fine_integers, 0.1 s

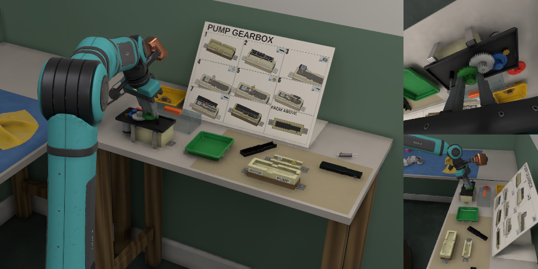R 751 326 88, 37 -2 -93, 7 100 0, 23. Camera -618 -743 986, 73 47 -49, 56 -83 3
75127,32591,8778,976,27564,-127,2335

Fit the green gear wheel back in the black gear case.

75204,32584,9759,978,27572,-109,2335
